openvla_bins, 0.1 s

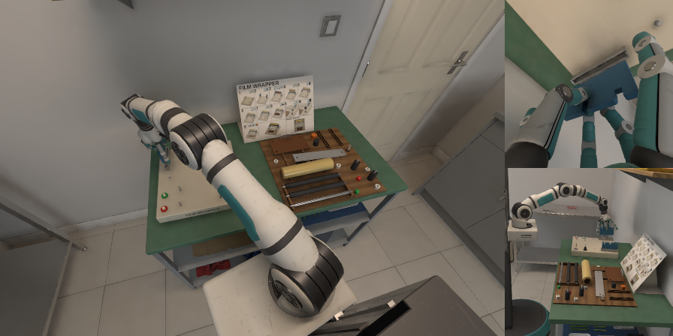R -412 -102 943, -6 41 91, -97 17 -15, 4, tips 0 -9 146, 89 -29 145, 6 8 146, -6 9 146, -89 -29 145. Base. Camera 818, 0 -64 -77

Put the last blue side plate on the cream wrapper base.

128 130 131 128 128 128 15 128 128 128 128 128 128 128 128 128 128 128 128 128 128 128 128 128 128
